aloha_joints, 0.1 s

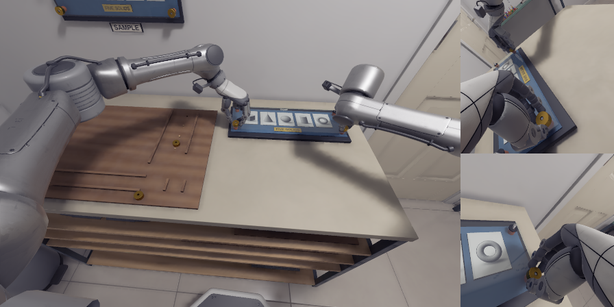R joints 63 59 -68 103 45 -92 104, 714 -334 48, 0 0 -100, 69 -72 0, 16, tips 16 35 133, 27 66 135, 7 69 135, -11 47 60. L joints 79 40 -71 78 113 -60 -46, 706 50 47, -1 -1 -100, 3 100 -1, 13, tips 16 -36 133, 25 -69 136, 6 -60 133, -11 -46 60. Torso joints 593. Base. Camera 137 8 510, 66 7 -75, 11 -99 0
[1.373, 0.703, -1.240, 1.367, 1.977, -1.044, -0.808, 0.12, 0.016, -0.036, 0.133, 0.025, -0.069, 0.136, 0.006, -0.060, 0.133, -0.011, -0.046, 0.060, 1.105, 1.032, -1.183, 1.802, 0.783, -1.603, 1.816, 0.15, 0.016, 0.035, 0.133, 0.027, 0.066, 0.135, 0.007, 0.069, 0.135, -0.011, 0.047, 0.060, 0.593, 0.000, 0.000, 0.000]

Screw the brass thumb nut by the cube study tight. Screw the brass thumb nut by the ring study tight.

[1.376, 0.705, -1.243, 1.372, 1.973, -1.043, -0.803, 0.00, 0.017, -0.062, 0.123, 0.022, -0.048, 0.128, 0.007, -0.055, 0.131, -0.011, -0.046, 0.060, 1.107, 1.032, -1.182, 1.803, 0.786, -1.609, 1.816, 0.01, 0.016, 0.059, 0.124, 0.024, 0.055, 0.130, 0.007, 0.056, 0.129, -0.011, 0.047, 0.060, 0.594, 0.000, 0.000, 0.000]
